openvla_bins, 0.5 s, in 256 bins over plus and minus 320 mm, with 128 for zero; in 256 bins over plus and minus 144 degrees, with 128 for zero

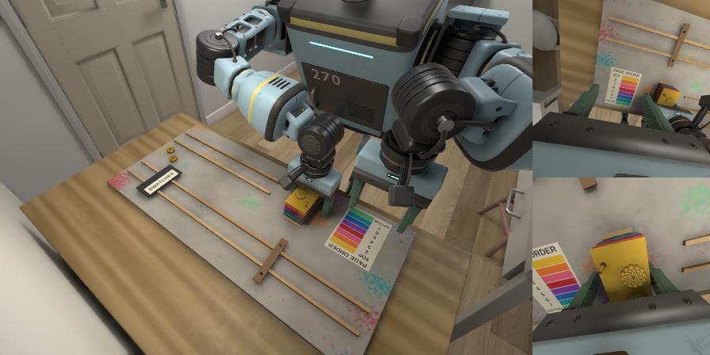R 107 64 677, 1 69 72, -79 -44 43, 78. L 190 59 464, 1 70 72, -80 -42 42, 75. Base. Camera 561, -2 -70 -72

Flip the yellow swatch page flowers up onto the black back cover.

129 128 127 128 128 128 182 128 128 128 128 128 128 173 128 128 128
